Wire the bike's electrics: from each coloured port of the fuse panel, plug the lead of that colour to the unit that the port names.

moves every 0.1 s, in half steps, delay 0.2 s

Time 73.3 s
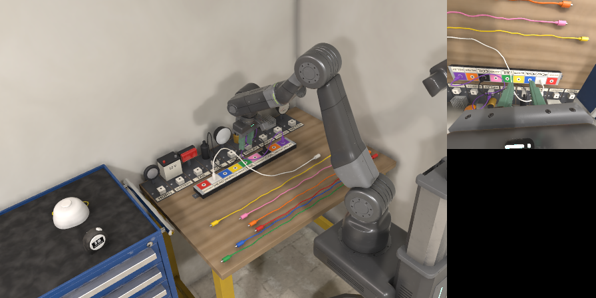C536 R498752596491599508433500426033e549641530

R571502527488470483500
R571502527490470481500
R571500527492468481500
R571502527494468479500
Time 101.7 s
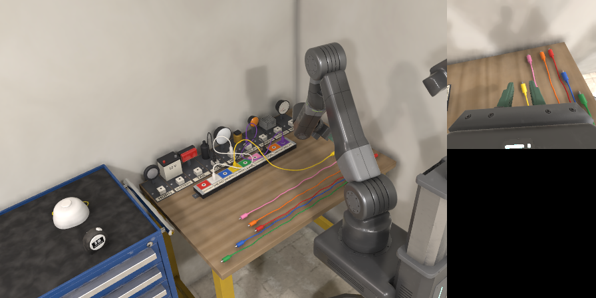C536 R586781631558573535552499414033e561659570

R503522503504490495500
R502510501
R503504500
R501500498
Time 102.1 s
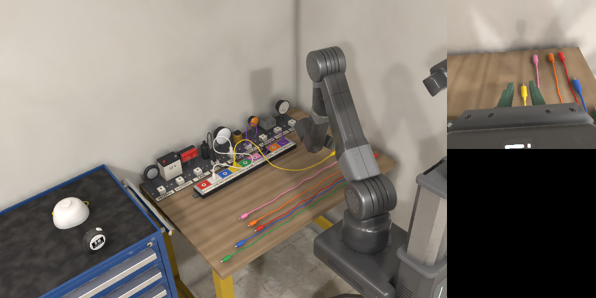C536 R587788633558568544561500420033e563663575

hold
hold
R499504494500500500493
R500510490
R502516491
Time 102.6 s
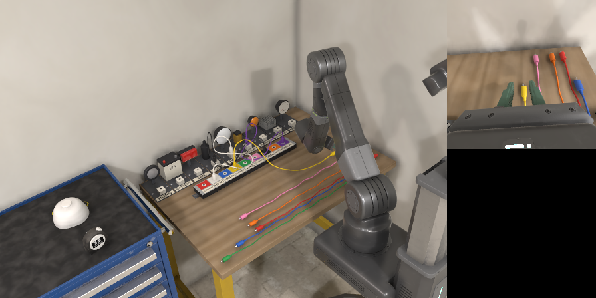C536 R587788633558568544561500420033e563664575

R502522494
R501524496
R498522496
R500516497
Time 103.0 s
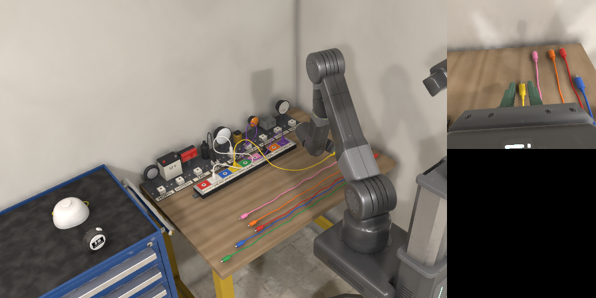C536 R587793631558568544561500420026e563667578

R500514497
R500508497
R501504498
hold
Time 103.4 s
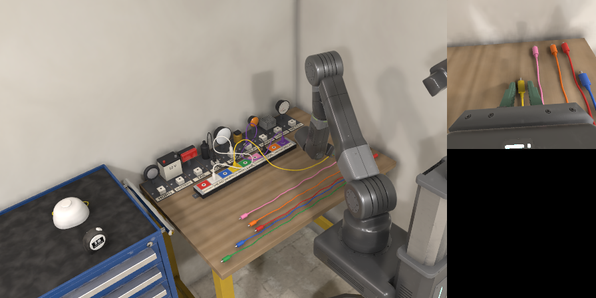C536 R587797631558568544561500420026e562670581

hold
R498498499500500500475
hold
hold
hold
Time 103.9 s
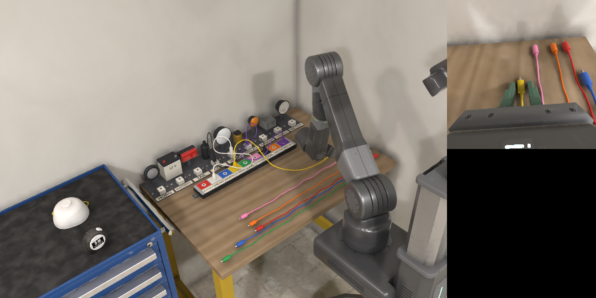C536 R587797631558569544561500420026e562670581

hold
hold
hold
hold
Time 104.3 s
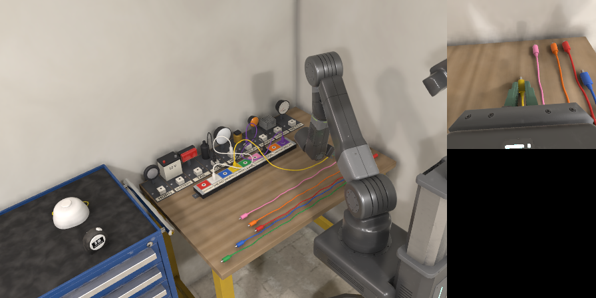C536 R587797631558569544561500420014e562670581

R497484495500502503500
R494466492498504506500
R492448491491510511500
R489436488487516515500
R483424489485518521500
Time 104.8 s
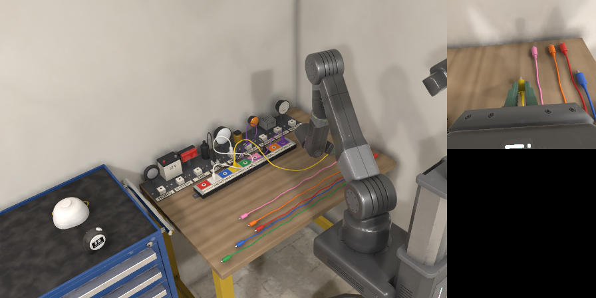C536 R586790630556573539557500418014e562664575

R480418489485520524500
R474418494486522527500
R464422499486522527500
R455428507487522528500
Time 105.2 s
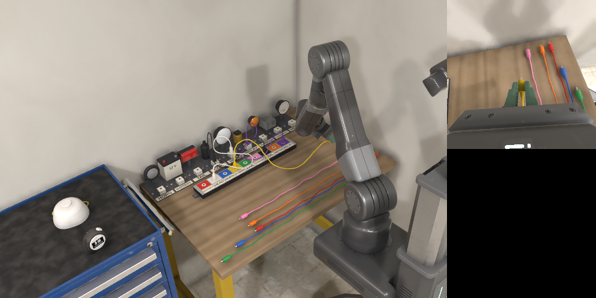C536 R582773629546586523545500411014e563651560

R447436514489522530500
R440446523489522530500
R435456532490522531500
R433470538492522532500
